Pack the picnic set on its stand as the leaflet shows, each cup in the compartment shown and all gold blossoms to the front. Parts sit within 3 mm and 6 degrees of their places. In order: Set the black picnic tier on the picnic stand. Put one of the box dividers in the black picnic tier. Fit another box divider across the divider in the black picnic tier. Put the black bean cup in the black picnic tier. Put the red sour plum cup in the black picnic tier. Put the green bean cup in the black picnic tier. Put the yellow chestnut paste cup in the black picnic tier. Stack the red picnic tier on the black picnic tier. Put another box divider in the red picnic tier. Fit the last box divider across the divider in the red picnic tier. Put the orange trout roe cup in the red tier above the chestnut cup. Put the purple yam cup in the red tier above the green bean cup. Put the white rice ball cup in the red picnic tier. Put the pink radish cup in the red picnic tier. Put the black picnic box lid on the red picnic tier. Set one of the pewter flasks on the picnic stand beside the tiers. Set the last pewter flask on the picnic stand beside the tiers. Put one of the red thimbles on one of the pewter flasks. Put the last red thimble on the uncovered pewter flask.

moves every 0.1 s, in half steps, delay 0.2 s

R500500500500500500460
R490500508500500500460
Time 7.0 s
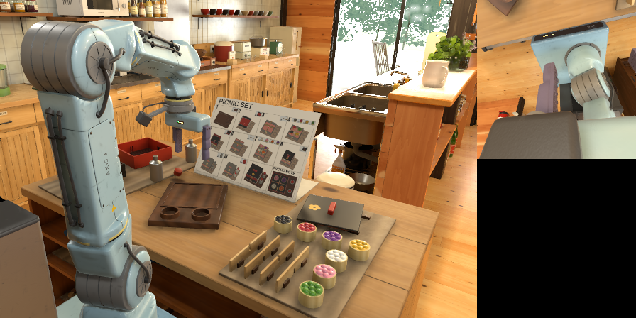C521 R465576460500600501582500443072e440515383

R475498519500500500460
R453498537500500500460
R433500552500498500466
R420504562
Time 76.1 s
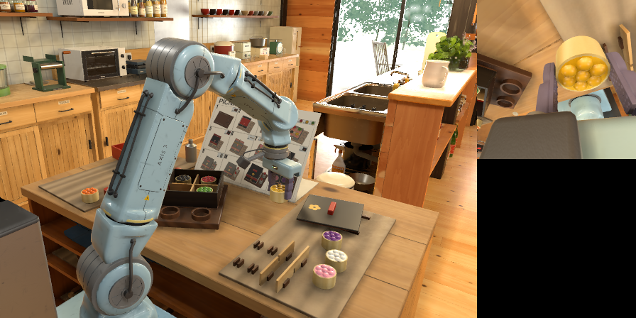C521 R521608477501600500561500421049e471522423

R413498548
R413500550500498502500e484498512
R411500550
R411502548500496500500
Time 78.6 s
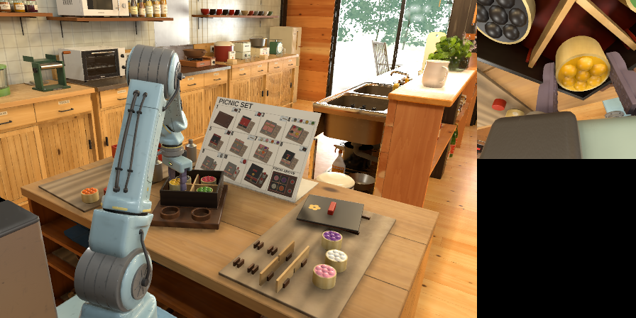C521 R451624516500600501565501424049e455528446

R500514500500500500504
R500506500
hold
hold
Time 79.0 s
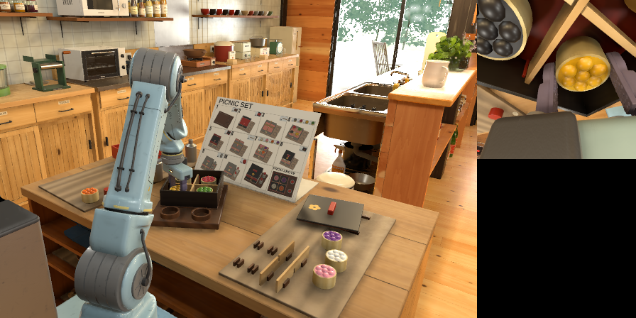C521 R451628516500600501566501424053e456530449

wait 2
R500488502
R498470502
R498444502
R500426500
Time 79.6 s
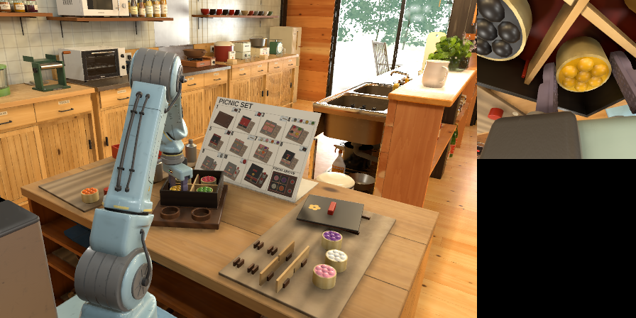C521 R451627516500600501565501424053e455529448

R502424498
R500436498
R500470500
R502498500
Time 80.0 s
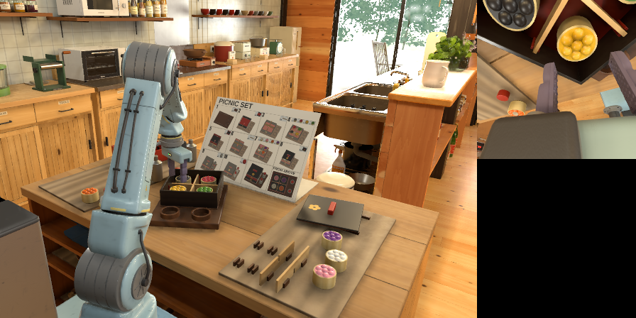C521 R451613516500600501565501424053e454526443

hold
hold
hold
B500503500
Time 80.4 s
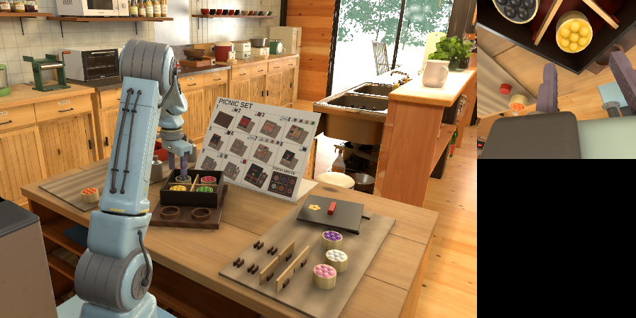C521 R451610515500600501566500424053e453525441

B500512500
B500525501
B500538501
B500548501
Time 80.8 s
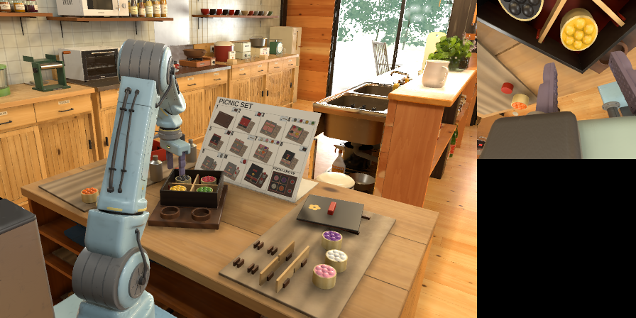C521 R448610517500600501565501424053e452525442

B499555501
B499559501
B500559501
B500556501
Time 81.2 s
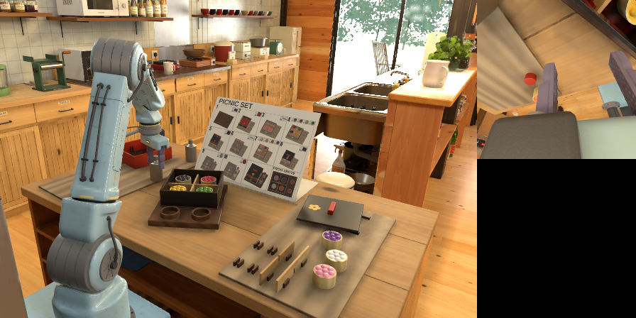C521 R429610530500600501566501425053e435525453

B500551501
B500543501
B500532501
B500520501
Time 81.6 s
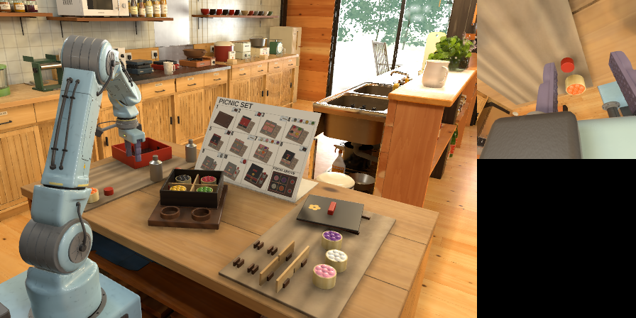C521 R409610544500600501566500425053e414525468

hold
hold
hold
hold
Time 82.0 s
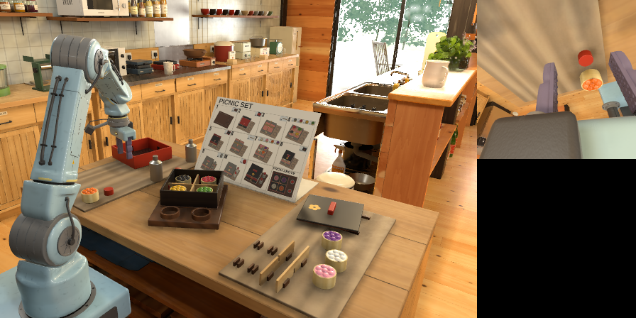C521 R403610547500600501566500425053e406525473

hold
R498500502500500500465
R492498514500502500500
R481496529500508500500
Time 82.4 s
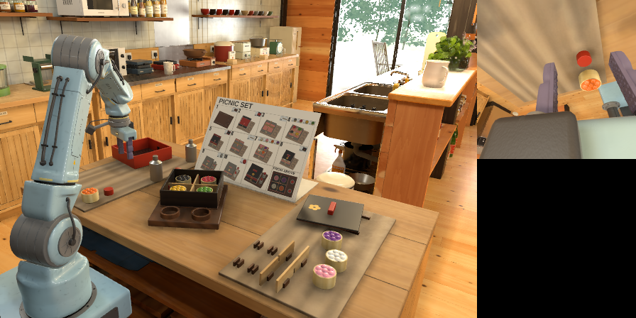C521 R403610547500600501566501425053e406525473

R469494549500524500500
R458494565500540500500
R454496573500548500500
R454500573500552500500
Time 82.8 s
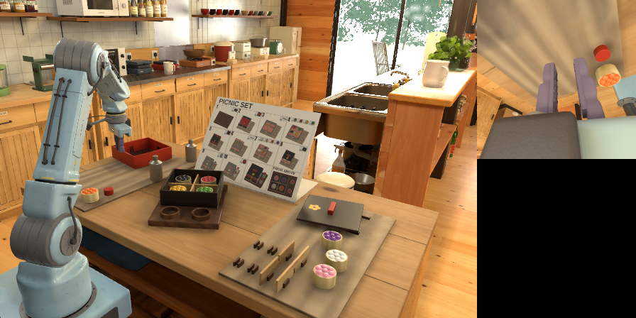C521 R398608556500600501556501417018e405527478

R454502573500554500500
R454504575502554500500
R454508575502552500500
R454512573500552500500
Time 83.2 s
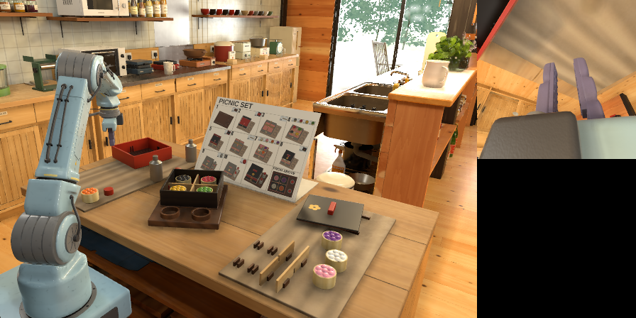C521 R387608572500600500519500402018e398536492

R460516565500546500500
R464520555502538500500
R477520537502522500500
R487516522500508500500
